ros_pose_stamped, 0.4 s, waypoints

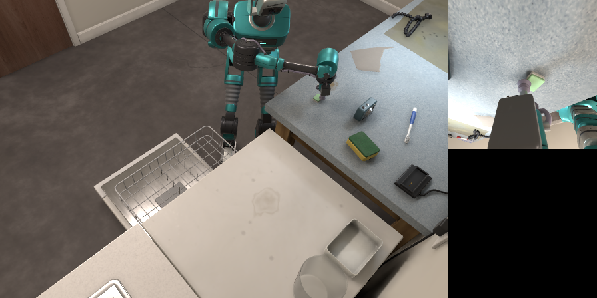R 362 250 931, 1 17 -99, 0 -99 -17, 40. Camera 1295 -111 1870, -58 -1 -82, -5 100 3
pose: {position: {x: 0.3623, y: 0.2504, z: 0.9306}, orientation: {x: -0.996, y: -0.001, z: -0.004, w: 0.084}}
gripper: {position: 0.0400}

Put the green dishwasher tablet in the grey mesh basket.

pose: {position: {x: 0.3612, y: 0.2344, z: 0.9741}, orientation: {x: -0.999, y: 0.001, z: -0.003, w: 0.044}}
